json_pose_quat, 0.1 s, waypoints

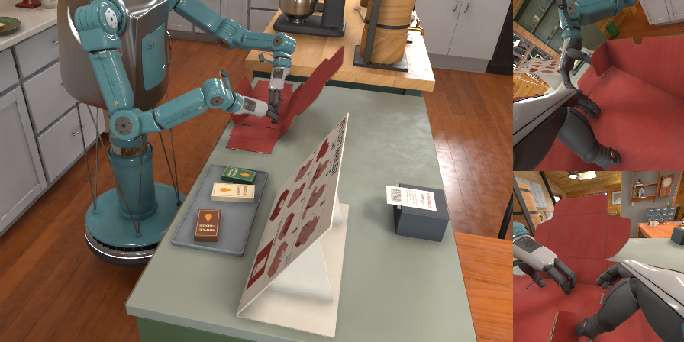R 546 -112 44, 4 71 -70, 100 -6 0, 77, tips 16 0 125, 21 92 125, 4 93 125. L 578 20 17, 11 -1 -99, 1 100 -1, 75, tips 15 -2 124, 21 -92 125, 4 -92 125. Base. Camera 795 -1455 739, -15 82 -56, 98 21 4
{"right": {"position": [0.546, -0.112, 0.044], "rotation": [0.264, -0.670, -0.635, -0.280], "gripper": 0.077, "thumb": [0.016, 0.000, 0.125], "index": [0.021, 0.092, 0.125], "middle": [0.004, 0.093, 0.125]}, "left": {"position": [0.578, 0.020, 0.017], "rotation": [0.055, 0.004, 0.998, -0.006], "gripper": 0.075, "thumb": [0.015, -0.002, 0.124], "index": [0.021, -0.092, 0.125], "middle": [0.004, -0.092, 0.125]}, "base": [0.000, 0.000, 0.000]}

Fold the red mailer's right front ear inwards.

{"right": {"position": [0.556, -0.151, 0.040], "rotation": [0.261, -0.676, -0.629, -0.282], "gripper": 0.076, "thumb": [0.015, 0.000, 0.125]}, "left": {"position": [0.578, 0.023, 0.003], "rotation": [0.054, 0.005, 0.999, -0.008], "gripper": 0.078, "thumb": [0.016, 0.001, 0.124], "index": [0.021, -0.094, 0.126]}}
